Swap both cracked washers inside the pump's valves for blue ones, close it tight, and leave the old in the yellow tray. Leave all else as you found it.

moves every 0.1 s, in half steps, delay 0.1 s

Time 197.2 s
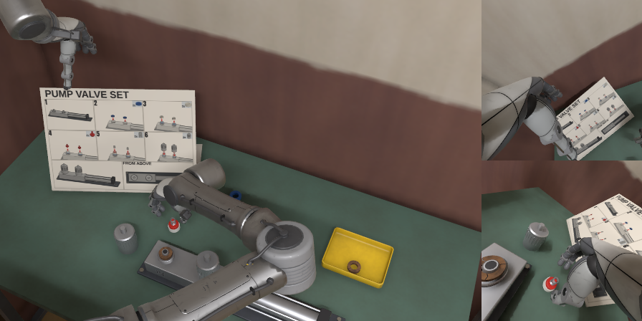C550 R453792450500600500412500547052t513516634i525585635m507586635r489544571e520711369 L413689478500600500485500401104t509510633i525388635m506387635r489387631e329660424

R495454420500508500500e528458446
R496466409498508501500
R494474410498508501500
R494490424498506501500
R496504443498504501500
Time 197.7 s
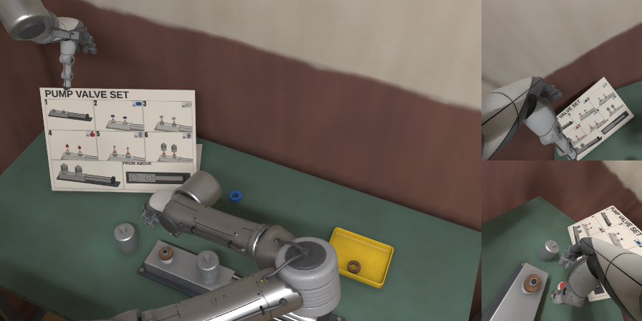C550 R453780429500600501416500554052t513517634i525585635m507586635r489544571e528701353 L413689477500600500485500401104t509510633i525388635m506387635r489387631e328660425

R496528464498504501500
R496546480
R497542490
R497530497
R498516499
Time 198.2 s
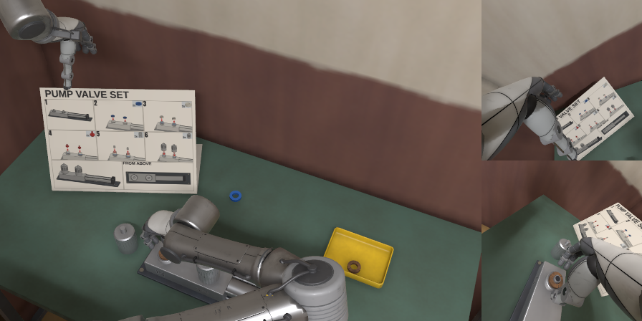C550 R452787421500600500417500556052t513517634i525585635m507586635r489544571e530705348 L413689478500600500485500401104t509510633i525388635m506387635r489387631e328660425

hold
R497498497
hold
hold
Rt500501500i500499500m500499500
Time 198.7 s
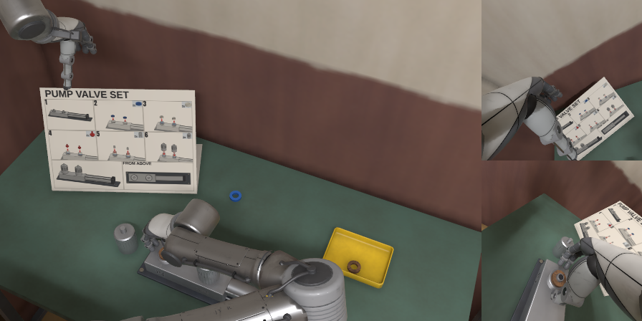C550 R452789421500600500417500556052t513517634i525585635m507586635r489544571e530706348 L413689478500600500485500401104t509510633i525388635m506387635r489387631e328660425

Rt501505500i500495500m500495500
hold
Ri500496500m500495500
Rt501503500i500496500m500495500
Rt500503500i500496500m500495500
Rt500503500i500496500m500495500
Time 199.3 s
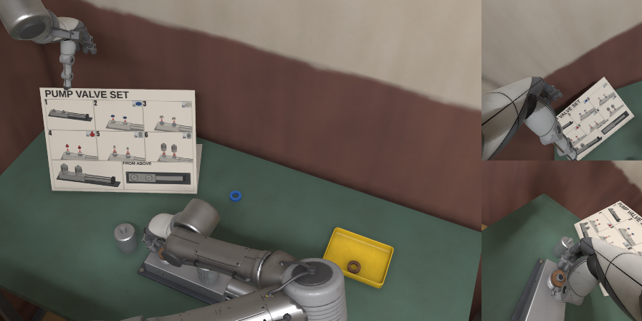C550 R452789421500600500417500556039t514522634i525578635m507578635r489544571e530706348 L413689478500600500485500401104t509510633i525388635m506387635r489387631e328660425

Rt500503500i500496500m500495500
Rt501503500i500496500m500495500
Rt501503500i500496500m500495500
Rt501504500i500496500m499500500
Rt500501500i500496500
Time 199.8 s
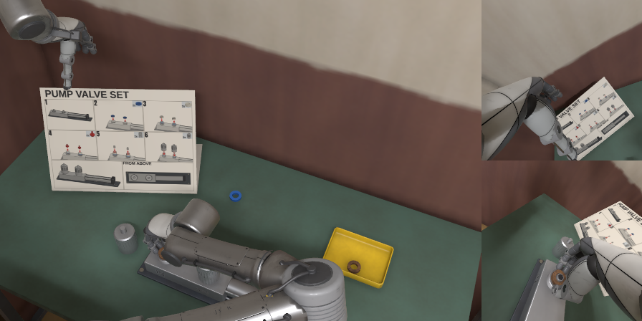C550 R452789421500600500417500556030t515526634i525572635m507573636r489544571e530706348 L413689478500600500485500401104t509510633i525388635m506387635r489387631e328660425

Rt500499500i500496500
Rt500502500i500499500m500498500
Rt501507499i500498499m500496499r500500499
Rt501511498i499496499m500494498r500500497
Rt501511497i499495498m500493497
